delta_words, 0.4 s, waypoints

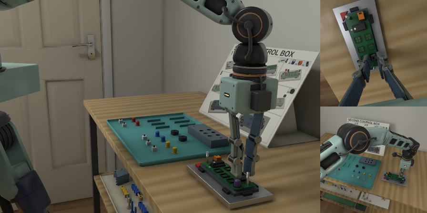R 171 281 634, 0 100 0, 93 0 36, 18. Base. Camera 338, 0 24 97, 100 0 0

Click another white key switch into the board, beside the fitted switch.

R left 32 up 35 away 39 tipaway 0 open 12 B500500500
